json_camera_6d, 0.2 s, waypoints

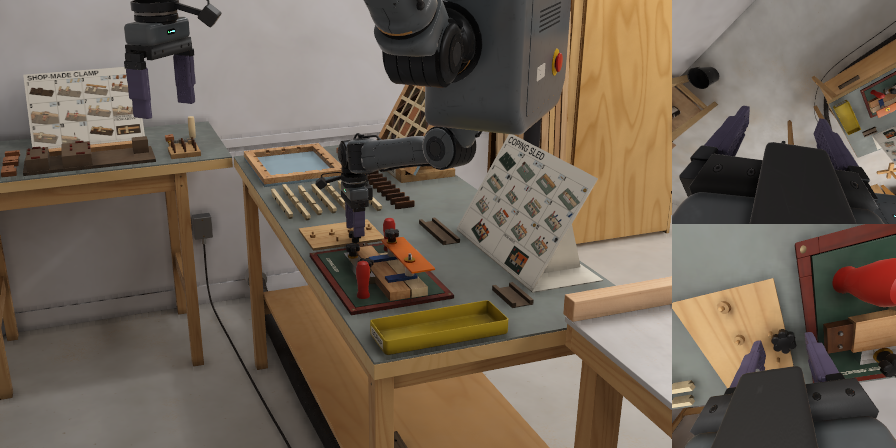R 52 10 2262, 3 93 37, 27 35 -90, 58. L -261 -185 1286, 2 93 36, 47 -33 82, 94. Base. Camera 883, -2 -93 -36
{"right": {"position": [0.052, 0.010, 2.262], "rotation": [0.963, -0.125, 0.239, 0.268, 0.346, -0.899], "gripper": 0.058}, "left": {"position": [-0.261, -0.185, 1.286], "rotation": [-0.883, -0.151, 0.445, 0.469, -0.332, 0.818], "gripper": 0.094}, "base": [0.000, 0.000, 0.000]}

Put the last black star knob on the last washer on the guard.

{"right": {"position": [0.052, 0.026, 2.268], "rotation": [0.963, -0.125, 0.238, 0.268, 0.347, -0.899], "gripper": 0.058}, "left": {"position": [-0.260, -0.185, 1.286], "rotation": [-0.883, -0.151, 0.445, 0.469, -0.332, 0.818], "gripper": 0.094}, "base": [0.000, 0.000, 0.000]}
